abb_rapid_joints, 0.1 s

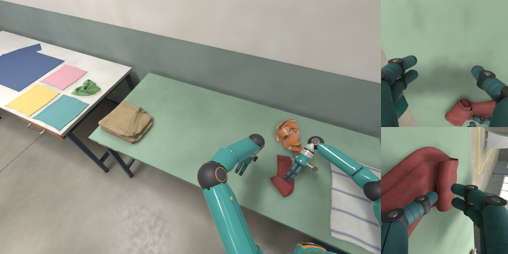R joints 89 45 -65 58 -48 98 74, 496 -100 850, -59 56 -58, -43 39 82, 19, tips 0 -19 146, 12 17 147, -12 18 147. L joints 135 58 -114 94 -63 68 18, 533 156 916, -1 0 -100, 83 -56 -1, 79, tips 0 49 145, 12 -47 147, -12 -48 147. Torso joints 410. Base. Camera 148 422 1786, 59 2 -81, 2 -100 -1
T_ROB_R: MoveAbsJ [88.8,45.4,-64.6,58.2,-48.4,97.5,73.8], vmax, fine, tool0;
T_ROB_R: g_MoveTo 18.9;
T_ROB_R: Set_thumb [0.0,-18.6,145.7];
T_ROB_R: Set_index [11.5,17.3,146.7];
T_ROB_R: Set_middle [-11.5,17.6,146.6];
T_ROB_L: MoveAbsJ [134.7,57.9,-114.0,94.3,-63.4,67.7,18.2], vmax, fine, tool0;
T_ROB_L: g_MoveTo 79.2;
T_ROB_L: Set_thumb [0.0,48.8,145.4];
T_ROB_L: Set_index [11.5,-47.3,146.8];
T_ROB_L: Set_middle [-11.5,-47.7,146.6];
Set_torso [410.1];
Set_base [0.0,0.0,0.0];

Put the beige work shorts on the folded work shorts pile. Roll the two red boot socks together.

T_ROB_R: MoveAbsJ [91.5,49.1,-65.7,67.3,-52.3,93.4,79.2], vmax, fine, tool0;
T_ROB_R: g_MoveTo 42.0;
T_ROB_R: Set_thumb [0.0,-30.6,145.7];
T_ROB_R: Set_index [11.5,29.2,146.7];
T_ROB_R: Set_middle [-11.5,28.0,146.6];
T_ROB_L: MoveAbsJ [134.6,57.8,-114.0,94.2,-63.4,67.7,18.2], vmax, fine, tool0;
T_ROB_L: g_MoveTo 79.9;
T_ROB_L: Set_thumb [0.0,49.1,145.4];
T_ROB_L: Set_index [11.5,-48.1,146.8];
T_ROB_L: Set_middle [-11.5,-48.1,146.5];
